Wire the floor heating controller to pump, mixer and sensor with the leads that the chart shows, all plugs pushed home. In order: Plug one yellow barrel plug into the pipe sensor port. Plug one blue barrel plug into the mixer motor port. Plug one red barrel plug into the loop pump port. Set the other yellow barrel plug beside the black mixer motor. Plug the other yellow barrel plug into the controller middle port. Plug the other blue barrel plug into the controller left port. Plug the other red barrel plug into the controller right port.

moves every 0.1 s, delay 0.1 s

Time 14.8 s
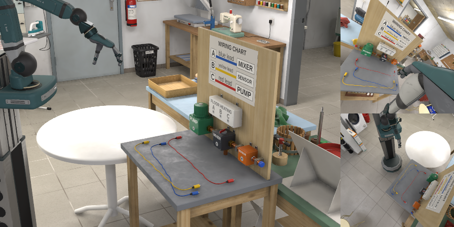C521 R425631750500600501600500491096t515488623i521606624m504606625e312550755

hold
Rm500498500
Ri498500500m500481499
Ri496500500m500456485
Ri495500500m501445462
Rm502460457
Ri498500500m502483470
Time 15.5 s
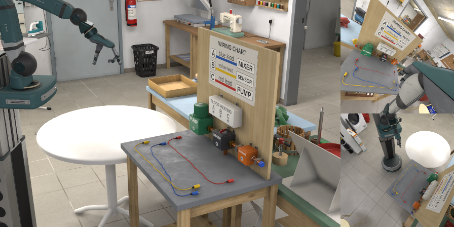C521 R425631750500600501600500491073t515488623i516604624m505548591e312550755

hold
Rm500499493
Rm500500495
B500500497
B500500489
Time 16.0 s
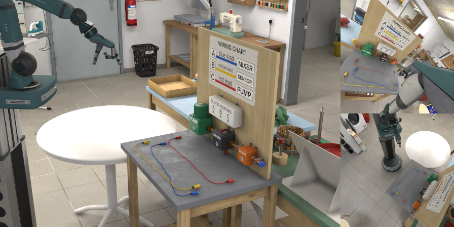C521 R425631750500600501600500491072t515488623i516605624m506544575e312550755

B500500478
R500500499 B500500467
B500500457
B500500448
B500500440
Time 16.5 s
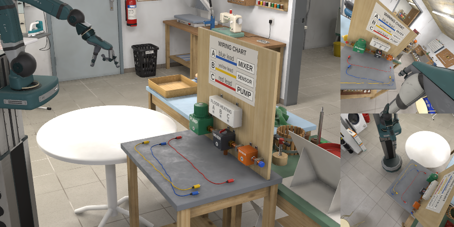C521 R423631735500600501598500478072t515488623i516605624m506544575e312550755

R500500499 B500500433
B500500427
B500500422
B500500419
B500500419
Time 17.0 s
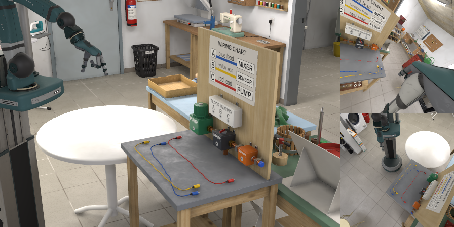C521 R414631706500600501588500452072t515488623i516605624m506544575e312550756

B500500420
B500500421
B500500424
B500500429
B500500435
